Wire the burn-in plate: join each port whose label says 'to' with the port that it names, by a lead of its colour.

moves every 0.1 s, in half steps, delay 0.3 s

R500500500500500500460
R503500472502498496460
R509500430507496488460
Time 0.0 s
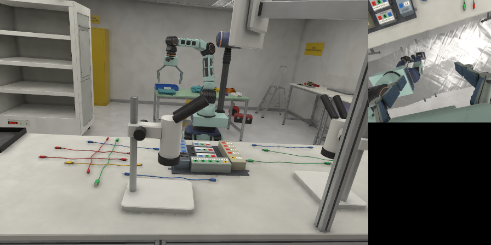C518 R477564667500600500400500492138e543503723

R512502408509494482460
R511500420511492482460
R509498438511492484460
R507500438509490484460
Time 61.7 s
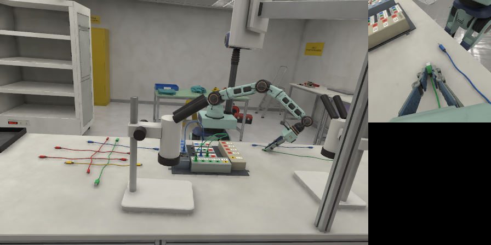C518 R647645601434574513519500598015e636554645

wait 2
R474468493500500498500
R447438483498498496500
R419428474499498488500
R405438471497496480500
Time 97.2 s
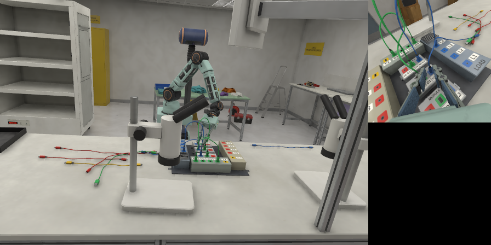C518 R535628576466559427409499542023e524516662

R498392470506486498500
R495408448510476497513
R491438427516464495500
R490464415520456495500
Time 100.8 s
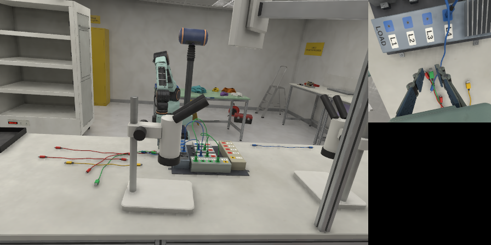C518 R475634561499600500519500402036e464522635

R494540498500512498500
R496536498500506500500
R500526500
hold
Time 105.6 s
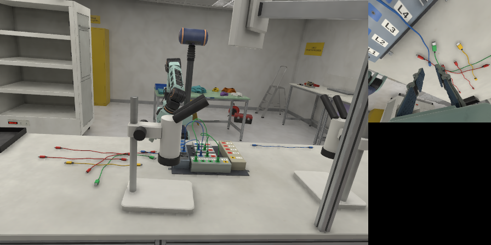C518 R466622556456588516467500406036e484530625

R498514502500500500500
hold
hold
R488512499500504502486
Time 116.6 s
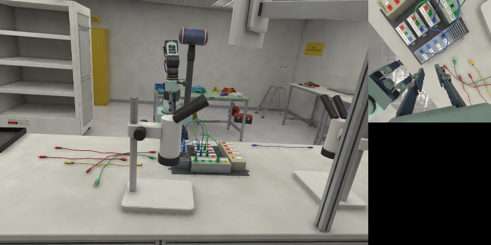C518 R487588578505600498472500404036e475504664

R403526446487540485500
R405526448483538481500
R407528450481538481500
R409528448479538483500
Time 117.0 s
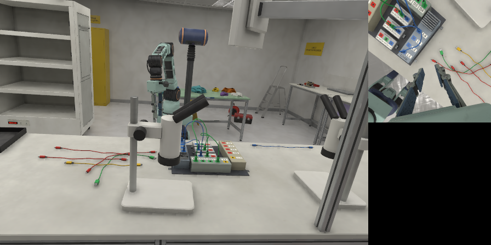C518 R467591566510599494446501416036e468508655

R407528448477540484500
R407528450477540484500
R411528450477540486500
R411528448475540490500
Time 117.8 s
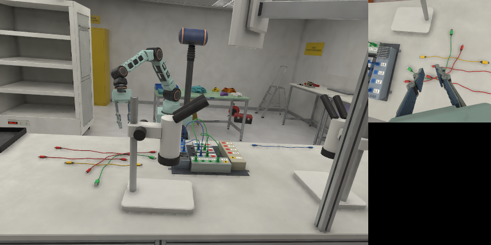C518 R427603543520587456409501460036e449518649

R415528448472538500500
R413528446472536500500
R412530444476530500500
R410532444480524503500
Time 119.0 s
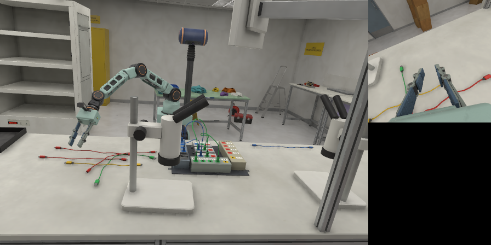C518 R378618514489560421401500514036e426544638

B501502500
B504508499
B508516498
B512523497
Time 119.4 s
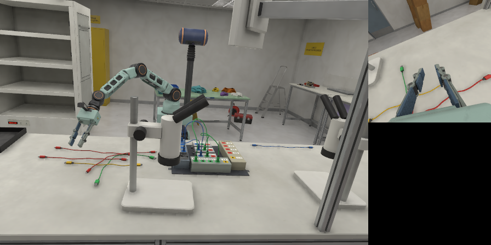C518 R378618513489560421401500514036e426544639

B514528496
B515530496
B515530496
B514527496
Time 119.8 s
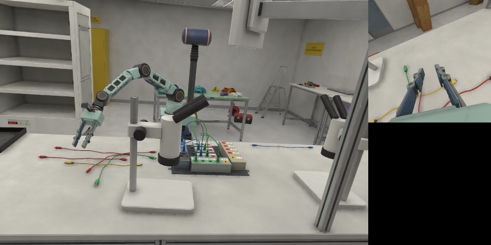C518 R384618512488560421401500514036e432544636

B511522497
B507514498
hold
hold
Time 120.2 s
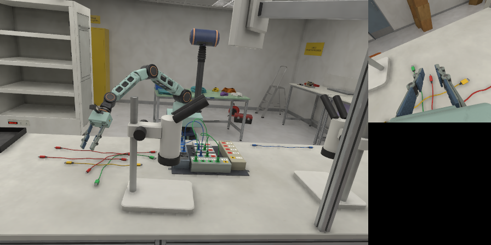C518 R396618507487560421401500516036e445544632

hold
hold
hold
hold
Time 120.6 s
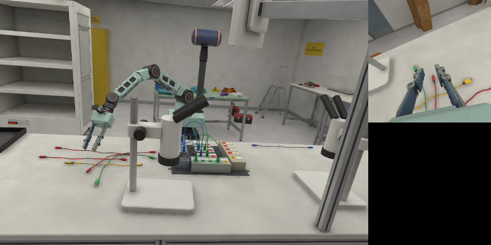C518 R398618507487560421401500516036e448544630

hold
R502526492
R503546486
R503538488
hold
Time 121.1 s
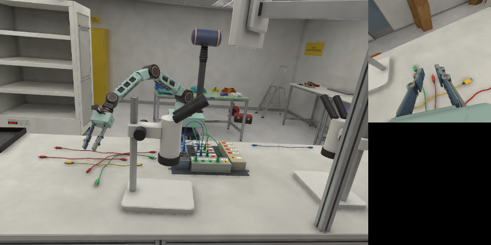C518 R398618506487560421401500516036e448544631

hold
hold
R498524500500500500497
R498546500
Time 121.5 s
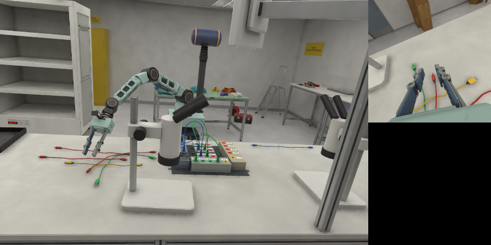C518 R398624504487560421401500516036e446548629

R498564500
R498566498
R498562492
R499554488
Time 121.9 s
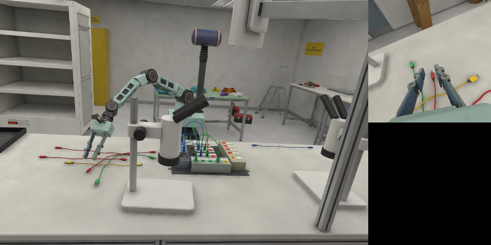C518 R398631504487560421401500516033e445551629

R500532492
R500512498
R500506500500500498467
hold
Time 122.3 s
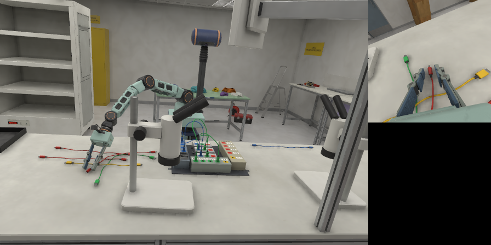C518 R397643502487560421401500516033e441561627

hold
hold
hold
hold
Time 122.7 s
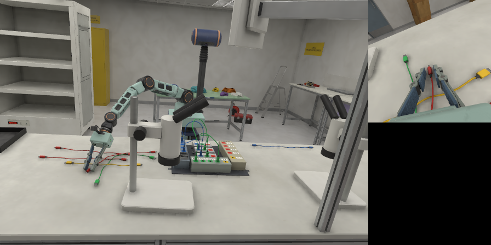C518 R397644502488560421401501516019e440563627

hold
hold
R504492502
R506478504504498500500
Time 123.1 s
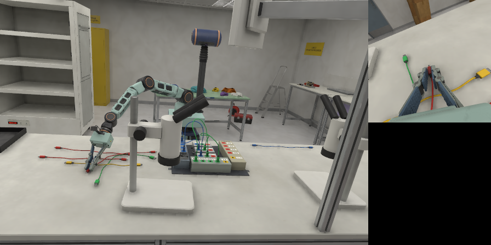C518 R397644502487560421401500516012e440563627

R517452515508500500500
R535434530516500497500
R548422542524500495500
R554418550528500495500
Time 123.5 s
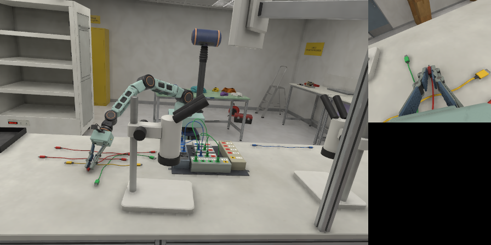C518 R398641503488561422401500515012e441560627

R560416557530500495500
R563412561532500495500
R567412561534500496500
R569414561534500496500
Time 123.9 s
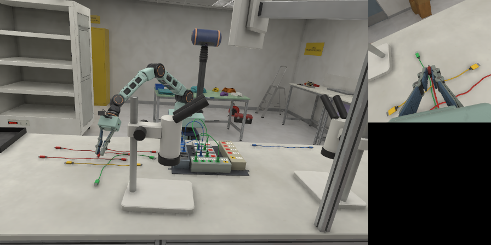C518 R409625513490574433401500515012e456540626

R569418561534500496500
R567418563534500494500
R567418561532500493500
R567418561530500495500
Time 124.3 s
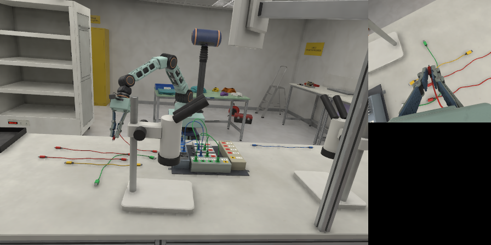C518 R423607527492588452401500516012e474525629

R563420559526500497500
R558418553520500499500
R552416548516500501500
R546416542512500501500
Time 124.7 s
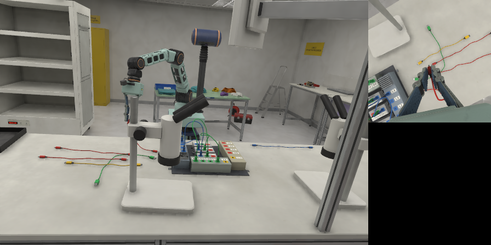C518 R437589540495596472401499516012e484518633

R544414536506500500500
R543410532500502502500
R543408528494502504500
R543408522488502503500
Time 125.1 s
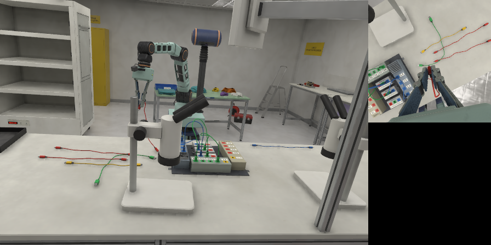C518 R448572550494598482401497516012e491512639

R543406516484504503500
R546404512480504501500
R550404508476504501500
R554404504474506499500
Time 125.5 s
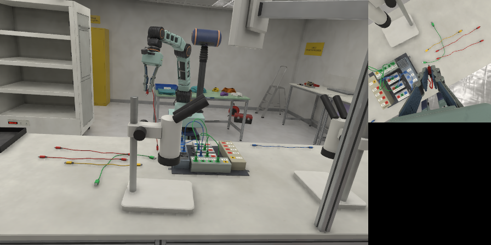C518 R457552556491597475402496518012e496506649

R564406503476506497500
R570410501480506493500
R578420501482508489500
R588430502483508487500
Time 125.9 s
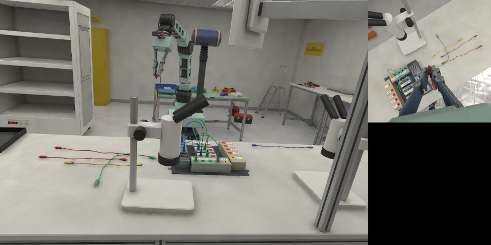C518 R468531558490591459403499523012e500502661

R596440504485508483500
R600450508489508481500
R600462508493508480500
R604472513497508478500
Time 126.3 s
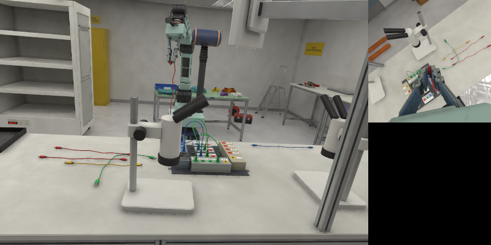C518 R486514559494585447404510528012e503500667

R605486517501508478500
R607498519505508478500
R605514521509508478500
R603526523511508480500
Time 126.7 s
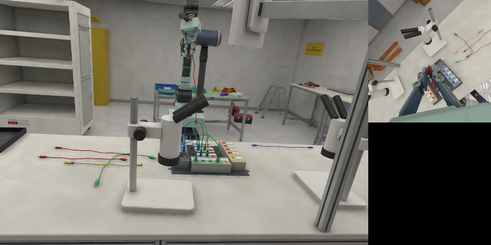C518 R508506561503583444409526533012e505500670

R605536527515508481500
R607544531519508483500
R605548531521510485500
R605548533521510487500
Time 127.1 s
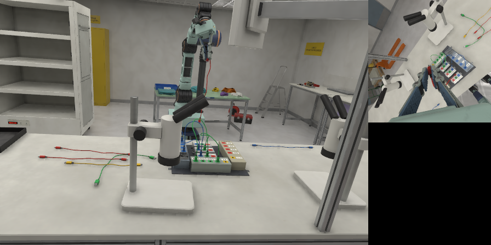C518 R531510566511585449416536541012e507499671

R603550533521510489500
R601552531520510491500
R601558527520510493500
R601560527518510493500
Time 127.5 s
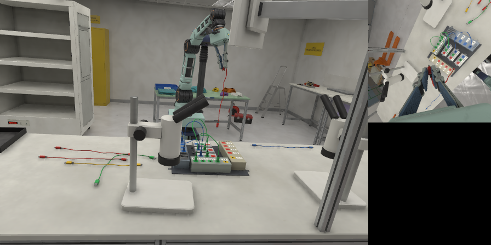C518 R554520573517590461424537553012e511500669

R599556526516510493500
R601552527512512491500
R605546525511512488500
R607540525509512486500
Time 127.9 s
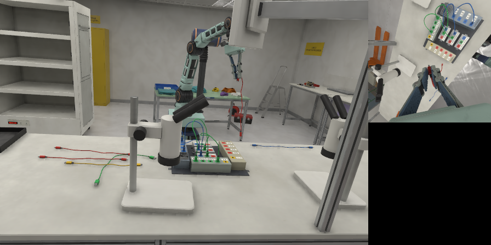C518 R576533579519594473430532564012e517502664

R607532523505512486500
R609530523503514486500
R603532525503514484500
R593534524503514484500
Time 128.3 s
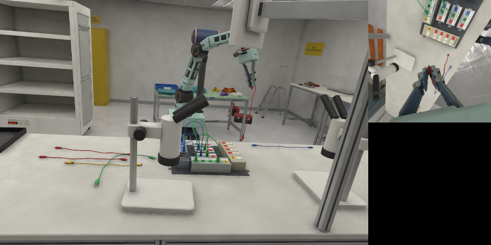C518 R599542584524594478439533573012e524504659

R577534523503516484500
R565534521503518484500
R549536520505518486500
R535532518506518490500
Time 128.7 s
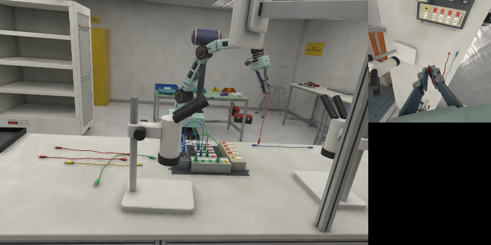C518 R618548589531592477450536579012e532507657

R517518513506512494500
R504506504
hold
hold
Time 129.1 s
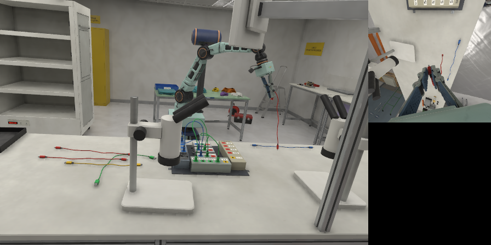C518 R630556594536590476466537586012e534508659

hold
R500516504504510500500
R498534508510518498500
R486544509516520501500
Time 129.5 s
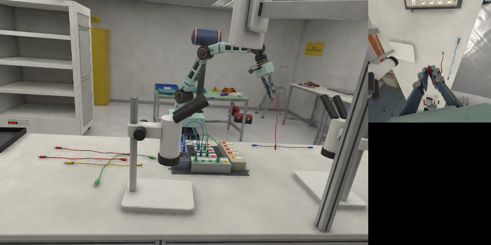C518 R630557594536590476466536587012e534508659

R468544509518518503500
R446546506518518505500
R430548503518516505500
R418546498518514505500
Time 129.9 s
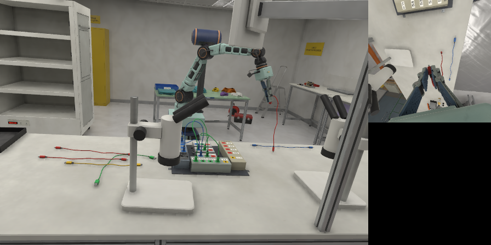C518 R628564595533592480477529593012e535508659

R412544496518512505500
R406542496518508503500
R406538496516506499500
R402534494514504495500
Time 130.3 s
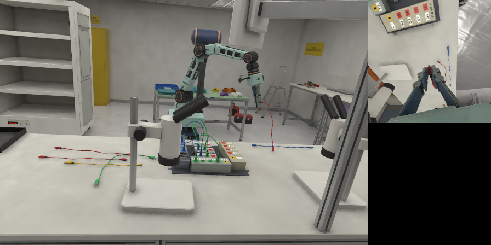C518 R613574596529595488488516598012e529505660

R398530491510502490500
R396530489509500488500
R394530489509498486500
R398532489507498484500
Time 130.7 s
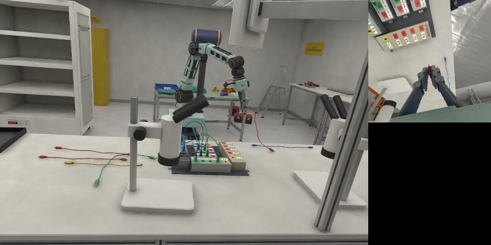C518 R592583594531595498492505600012e520502663

R402536490505500482500
R408540492503500482500
R414544492503500482500
R422548493503500484500
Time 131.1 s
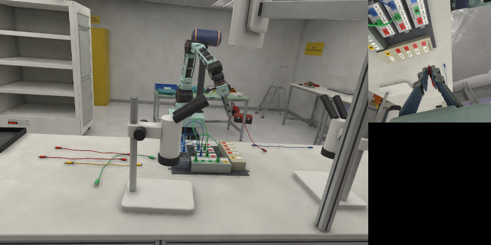C518 R570590592542591503491501600012e512500667

R428552493501500486500
R440558495500498490500
R452566498500500492500
R474576499500500496500
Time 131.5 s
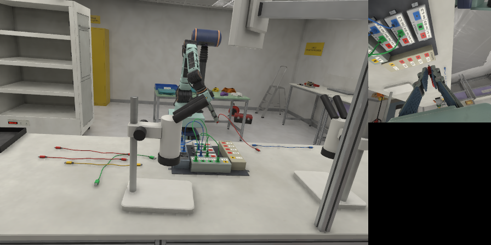C518 R552600591555584505492500600012e508501664

R488582499
R496580500500500500500
R498570500
R500548500
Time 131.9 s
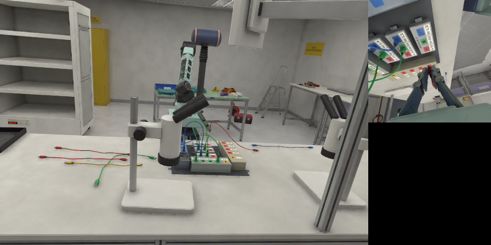C518 R543615590559580505491500600012e506504655

R500528500
R500512502
hold
hold
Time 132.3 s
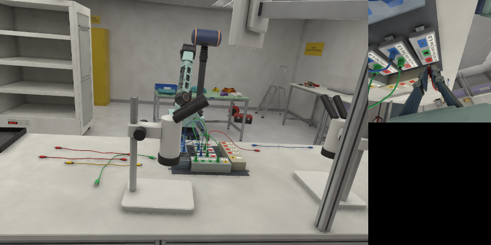C518 R543628590560580505491500600012e506508645

hold
hold
hold
R500504500500500502500
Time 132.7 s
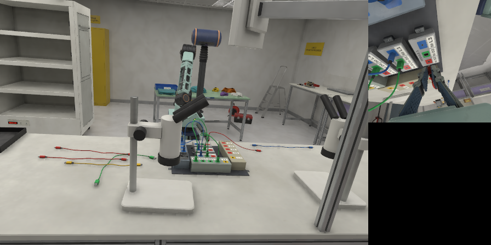C518 R543629590560580505491500600012e506508644

R502508502
R502510504502498502500
R502510502
R500510500
R500512500e508504492
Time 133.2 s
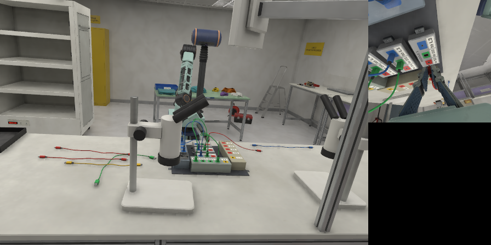C518 R543630590559581505491500600012e506508644

R500512502
R502510500
R500510500
R498512500
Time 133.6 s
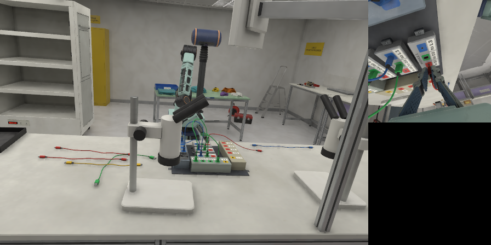C518 R544632590559581506491499600012e507509642

R500514500
R500516500
R500520500
R500522500
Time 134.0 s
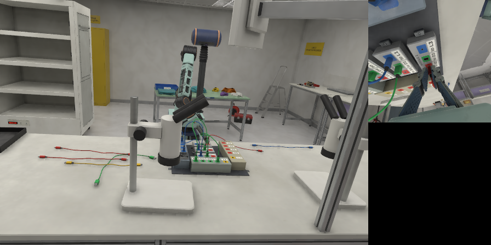C518 R544633590559580506491499600012e507510640

R500520500
R500524500
R500528500
R500502498500500500500
